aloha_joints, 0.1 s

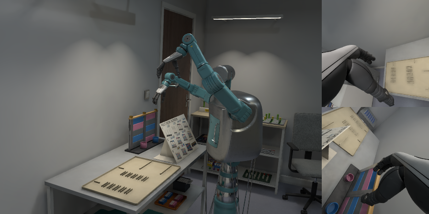R joints 111 84 -80 104 102 -77 -22, 445 -414 371, 11 -15 -98, 75 67 -2, 69, tips 15 5 124, 22 88 125, 4 88 125. L joints 132 26 -64 70 80 -114 42, 478 184 624, 0 0 -100, -100 0 0, 96, tips 15 12 123, 21 -106 124, 4 -106 125. Torso joints 349. Base. Camera 757 1778 750, -15 -97 -18, -99 14 4
[2.303, 0.453, -1.113, 1.227, 1.402, -1.996, 0.736, 1.00, 0.015, 0.012, 0.123, 0.021, -0.106, 0.124, 0.004, -0.106, 0.125, 1.930, 1.461, -1.390, 1.822, 1.774, -1.341, -0.390, 0.71, 0.015, 0.005, 0.124, 0.022, 0.088, 0.125, 0.004, 0.088, 0.125, 0.349, 0.000, 0.000, 0.000]

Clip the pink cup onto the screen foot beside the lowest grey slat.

[2.303, 0.453, -1.114, 1.227, 1.402, -1.996, 0.736, 1.00, 0.015, 0.012, 0.123, 0.021, -0.106, 0.124, 0.004, -0.106, 0.125, 1.936, 1.467, -1.382, 1.823, 1.781, -1.360, -0.392, 0.71, 0.015, 0.004, 0.124, 0.021, 0.088, 0.125, 0.004, 0.089, 0.125, 0.349, 0.000, 0.000, 0.000]
